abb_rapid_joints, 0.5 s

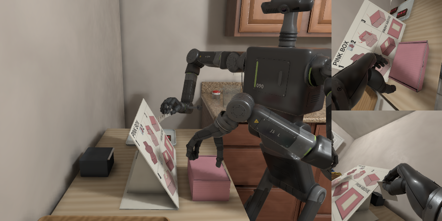R joints 2 92 -66 110 68 76 2, 330 -359 173, 79 50 -35, 38 5 92, 0, tips 15 43 123, 21 54 125, 4 53 125, -13 49 121, -27 51 110. L joints 45 30 -43 108 62 -81 -20, 438 71 147, 9 6 -99, -31 95 3, 73, tips 15 -3 124, 21 -91 126, 4 -90 126, -12 -91 122, -28 -92 108. Torso joints 386. Base. Camera 926 634 540, -48 -82 -29, -86 50 0
T_ROB_R: MoveAbsJ [1.8,91.5,-66.3,110.3,68.4,75.6,2.4], vmax, fine, tool0;
T_ROB_R: g_MoveTo 0.0;
T_ROB_R: Set_thumb [15.2,42.5,123.3];
T_ROB_R: Set_index [20.8,53.8,124.9];
T_ROB_R: Set_middle [4.1,52.6,124.6];
T_ROB_R: Set_ring [-12.6,48.8,120.5];
T_ROB_R: Set_little [-27.1,50.8,109.6];
T_ROB_L: MoveAbsJ [44.9,30.3,-43.5,107.9,62.4,-81.1,-19.8], vmax, fine, tool0;
T_ROB_L: g_MoveTo 72.5;
T_ROB_L: Set_thumb [14.9,-3.0,124.4];
T_ROB_L: Set_index [21.1,-90.8,125.9];
T_ROB_L: Set_middle [4.0,-90.2,125.5];
T_ROB_L: Set_ring [-12.5,-90.6,121.6];
T_ROB_L: Set_little [-28.0,-92.4,108.1];
Set_torso [386.4];
Set_base [0.0,0.0,0.0];

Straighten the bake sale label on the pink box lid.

T_ROB_R: MoveAbsJ [-3.4,84.0,-71.3,128.2,72.7,76.9,-13.7], vmax, fine, tool0;
T_ROB_R: Set_thumb [16.2,53.3,119.6];
T_ROB_R: Set_index [20.3,46.6,122.0];
T_ROB_R: Set_middle [4.4,47.9,122.1];
T_ROB_R: Set_ring [-12.6,48.6,120.4];
T_ROB_R: Set_little [-27.0,50.8,109.6];
T_ROB_L: MoveAbsJ [51.2,28.5,-45.5,97.1,76.3,-87.5,-43.8], vmax, fine, tool0;
T_ROB_L: g_MoveTo 72.0;
T_ROB_L: Set_thumb [15.0,-3.6,124.4];
T_ROB_L: Set_index [21.1,-90.6,125.9];
T_ROB_L: Set_middle [4.0,-90.1,125.0];
T_ROB_L: Set_little [-28.0,-92.6,108.0];
